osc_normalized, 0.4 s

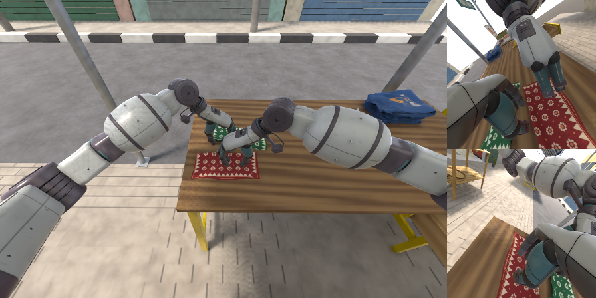R 610 -42 891, 1 0 -100, 17 99 0, 36, tips 22 29 153, 30 86 155, 6 86 155. L 720 14 893, -1 0 -100, -14 99 0, 35, tips 21 -31 153, 30 -86 154, 6 -87 154. Base. Head 0 48. Camera 206 0 1416, 67 0 -74, 0 -100 0

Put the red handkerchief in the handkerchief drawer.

[-0.023, 0.190, -0.118, -0.003, -0.026, 0.201, 0.39, 0.000, 0.000, 0.000, 0.000, 0.000, 0.000, 0.000, 0.000, 0.000, -0.077, -0.128, -0.123, -0.001, 0.026, -0.226, 0.39, 0.000, -0.006, -0.002, 0.000, 0.000, 0.000, 0.000, 0.000, 0.000, 0.000, 0.000, 0.000, 0.000, 0.000]
